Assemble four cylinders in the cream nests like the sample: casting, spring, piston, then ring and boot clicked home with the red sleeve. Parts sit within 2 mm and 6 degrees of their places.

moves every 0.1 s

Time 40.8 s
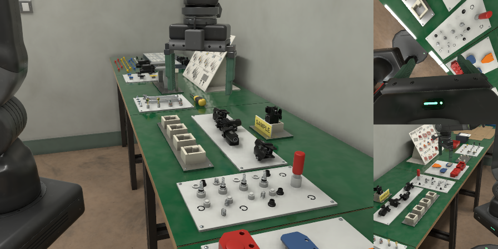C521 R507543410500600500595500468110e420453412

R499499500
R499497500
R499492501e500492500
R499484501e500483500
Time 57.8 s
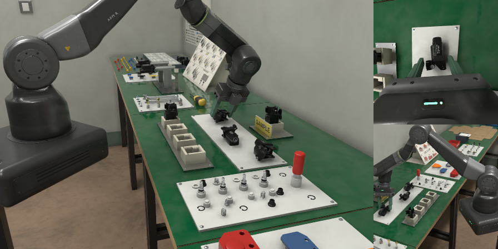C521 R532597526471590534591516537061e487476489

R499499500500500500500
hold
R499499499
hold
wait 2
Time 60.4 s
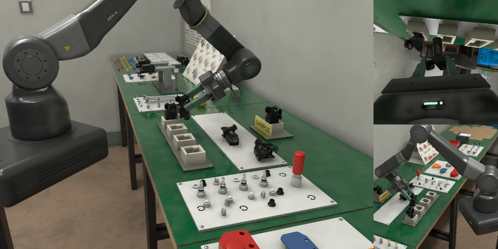C521 R498577498415552495518520404047e488475487

R486498489481506506500
R491498493487504504500
R495499497
hold
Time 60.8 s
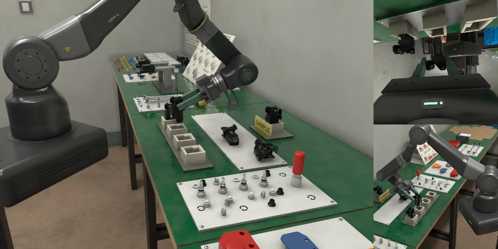C521 R494577494411545491510501401047e488477488

R499499500500500500500
hold
hold
hold
R498505500
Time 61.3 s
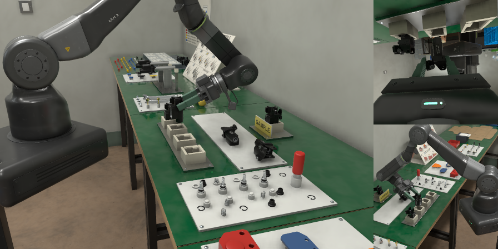C521 R494577494411545491510501401047e489477488

R498511500500500501500
R499514500499500502500
R500514500
R499514500500500501500
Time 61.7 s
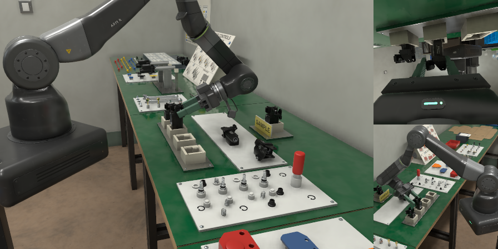C521 R494583495410543490510500401047e491482489

R498513500
R498511500
R498509501500500500517
hold
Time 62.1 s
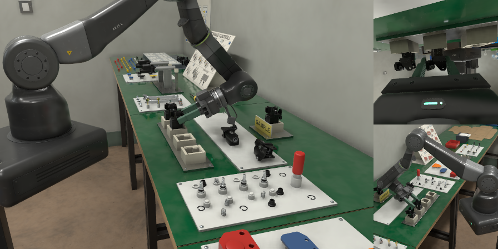C521 R494588494410542490511499401047e493487490

R498501501
hold
hold
hold
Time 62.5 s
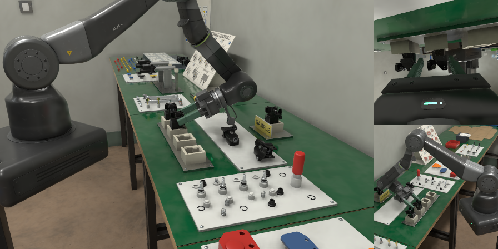C521 R493588495410542490511500401064e493487491

hold
hold
hold
hold
hold
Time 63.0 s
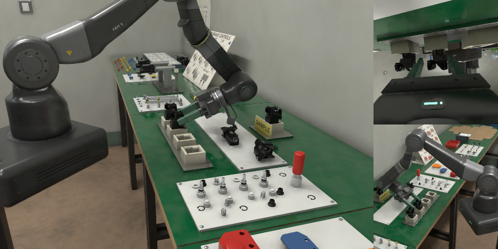C521 R493588495410542490511500401064e493487491

R505492500501500497500
R511484501502500492497
R517479501500501486500
R521479500496502482500
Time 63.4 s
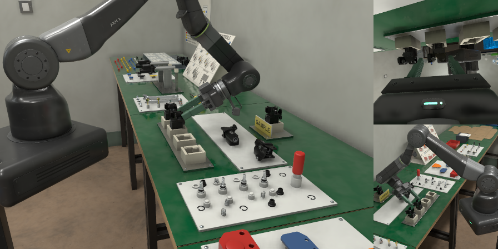C521 R498583495415552491510499401064e490479488

R520487499489505480500
R517497497482509480500
R516502496480511479500
R516503496480512478500
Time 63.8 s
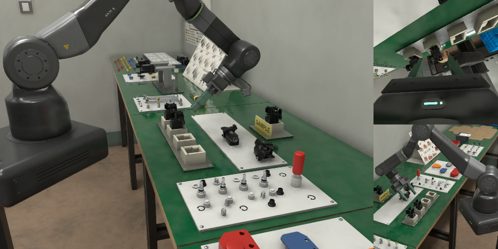C521 R507580494433573485494475403061e483470488

R515502496482513478500
R515503496483514477500
R516503496485515476500
R516503496487516476500
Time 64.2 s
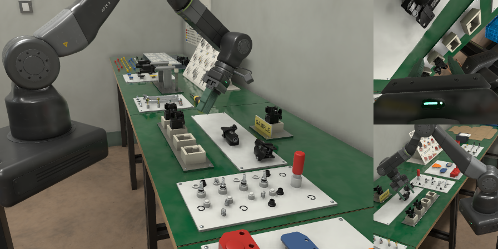C521 R514582492457587475463458417061e478464489

R516503496488517475500
R515503496490517475500
R515503496492517474500
R516503495494518474500
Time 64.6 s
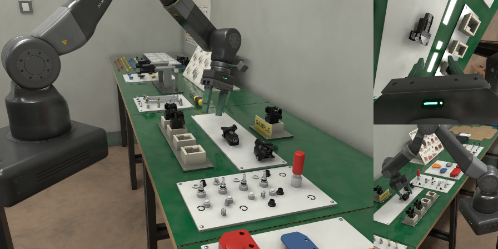C521 R522583490484593469429467438061e473460490

R516502496495518474500
R515503496497518474500
R514503496499517474500
R514502496500515476500
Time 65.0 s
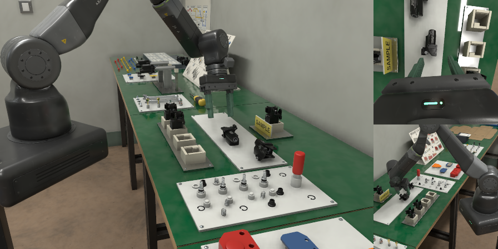C521 R529585488511593464408497462061e470458490

R510501498501511482500
R506501499502507488500
R502500499501504494500
hold
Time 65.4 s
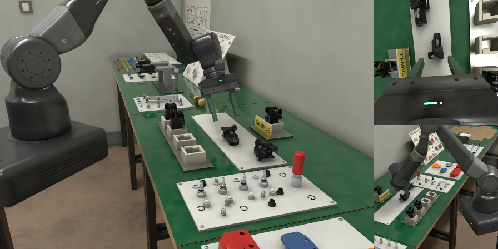C521 R532586488524590463405515474061e470458491

hold
hold
hold
R502508496
R504516492
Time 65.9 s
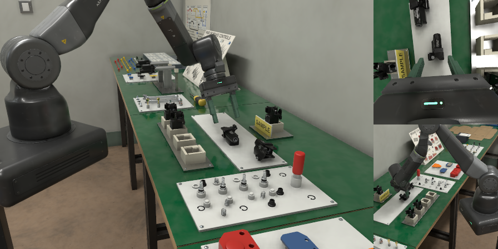C521 R533588487524590463405515474061e471459491

R504518491
R504516492
R503514493
R502511495
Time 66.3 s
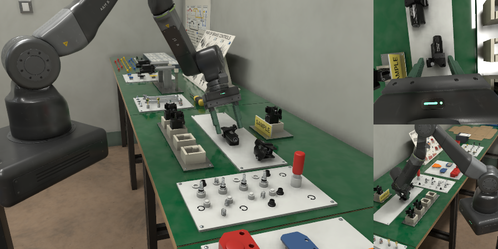C521 R535595484524590463405515474061e476464491

R500506497
hold
R499499500
R499499500500500499475
hold
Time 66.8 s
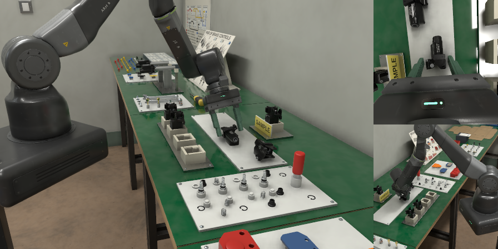C521 R535597483525590463405516474061e477465491

hold
hold
hold
hold
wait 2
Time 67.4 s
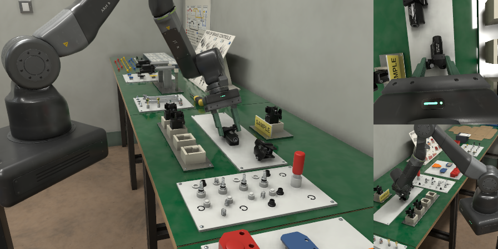C521 R535597483525589463405516474047e477465491

R499489499
R497481499500499502500
R492479497499495509500
R488481496497490517500
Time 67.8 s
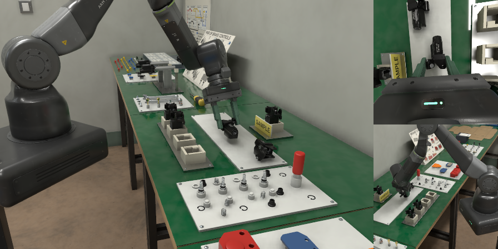C521 R533590482518591463405506468047e474461489

R484486496498487523500
R482489496500485527500
R481491495501484528500
R481491494503483527500
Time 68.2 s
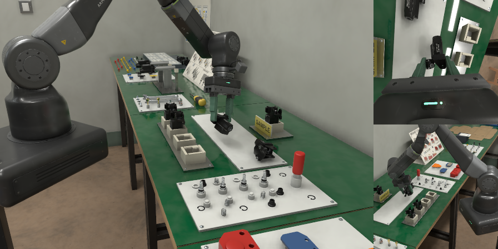C521 R526585480490593465420472447047e475460486

R480491494505484527500
R480491494507484527500
R481491494509485526500
R481491494510485526500
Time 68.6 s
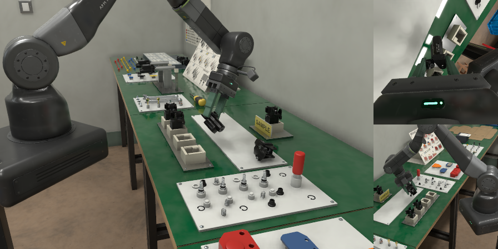C521 R518582478461587471451454426047e478462483

R481491494511486525500
R481492494513486525500
R481493494515487525500
R482493494517489524500
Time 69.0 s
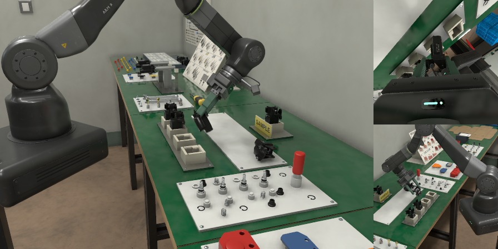C521 R510579476436573478485460410047e484467480

R481494494518490523500
R481495494519490523500
R481496495519492521500
R483497495519494519500
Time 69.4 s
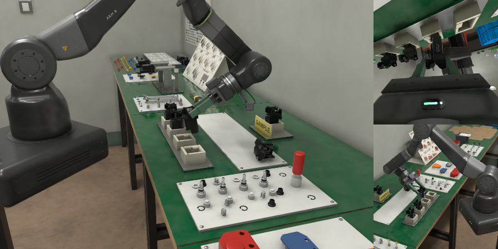C521 R502577474417554487507487401047e490473477

R487498496515496514500
R491498497509498509500
R495498499504499504500
R498499499
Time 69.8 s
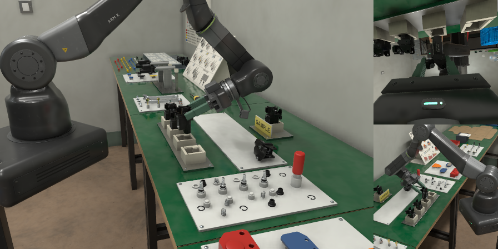C521 R499577473411545491511500401047e494477476

R499499499500500500500
hold
hold
R499505499500500501500
